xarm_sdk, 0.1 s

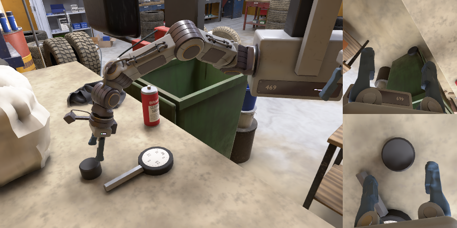R 373 -625 83, 21 -26 -94, -77 -64 0, 72. L 368 -8 305, 0 0 -100, 0 -100 0, 72. Base. Camera 854 -291 527, -84 -17 -52, -18 98 -2
right.set_servo_cartesian([372.9, -624.6, 83.4, 179.8, -19.7, -49.9])
right.set_gripper_position(850)
left.set_servo_cartesian([368.2, -8.4, 305.4, -180.0, 0.0, -0.1])
left.set_gripper_position(850)
base.move(0.0, 0.0, 0.0)

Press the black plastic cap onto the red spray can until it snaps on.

right.set_servo_cartesian([373.5, -625.0, 82.7, 179.8, -19.9, -49.9])
base.move(-0.1, 0.3, 0.0)
